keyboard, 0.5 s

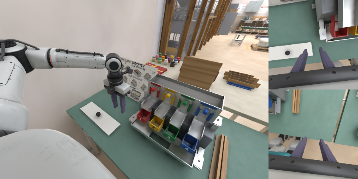R 417 282 -94, 0 100 0, 79 0 -61, 49. L -81 419 387, 0 100 0, 79 0 -62, 46. Base. Head 38 37. Camera 1376, 0 60 80, 100 0 0

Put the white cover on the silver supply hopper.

L> a94 f66 w45 e1
